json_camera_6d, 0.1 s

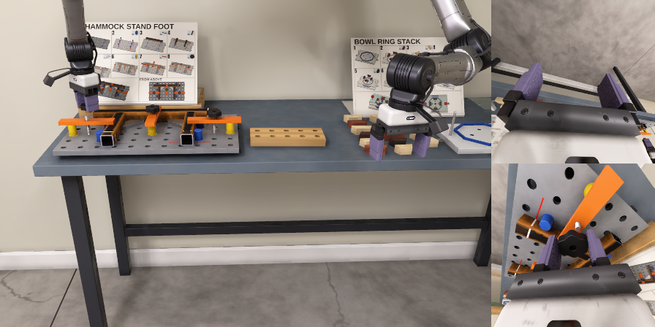R -488 -181 1427, 0 90 44, -72 -30 63, 45. L 333 -27 1007, 0 90 44, -98 9 -18, 94. Base. Camera 593, 0 -90 -44
{"right": {"position": [-0.488, -0.181, 1.427], "rotation": [-0.695, 0.315, -0.646, -0.719, -0.302, 0.626], "gripper": 0.045}, "left": {"position": [0.333, -0.027, 1.007], "rotation": [0.201, 0.428, -0.881, -0.980, 0.085, -0.182], "gripper": 0.094}, "base": [0.000, 0.000, 0.000]}

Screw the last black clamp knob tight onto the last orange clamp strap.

{"right": {"position": [-0.499, -0.176, 1.430], "rotation": [-0.676, 0.322, -0.663, -0.737, -0.293, 0.609], "gripper": 0.035}, "left": {"position": [0.333, -0.027, 1.007], "rotation": [0.201, 0.427, -0.881, -0.980, 0.086, -0.182], "gripper": 0.094}, "base": [0.000, 0.000, 0.000]}
